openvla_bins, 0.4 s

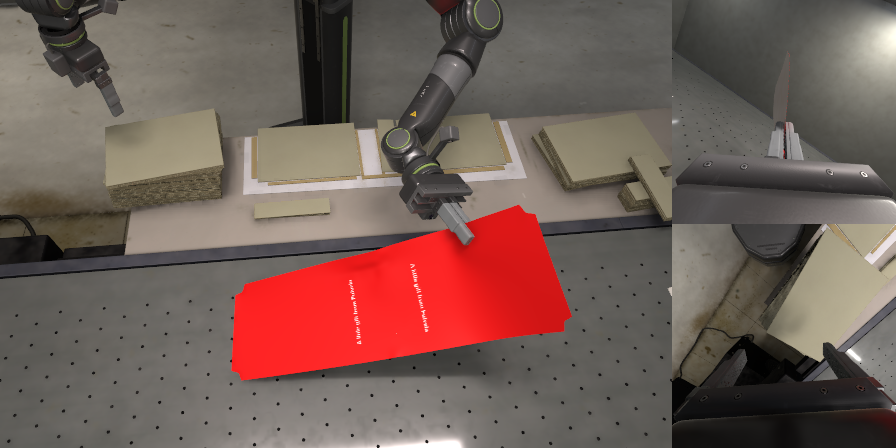R -446 -242 979, 0 54 84, 77 54 -35, 110. L 206 18 822, 42 72 -56, -83 6 -55, 2. Camera 919, 0 -54 -84

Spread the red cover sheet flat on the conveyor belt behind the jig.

128 128 128 128 128 128 255 169 152 193 144 55 124 0
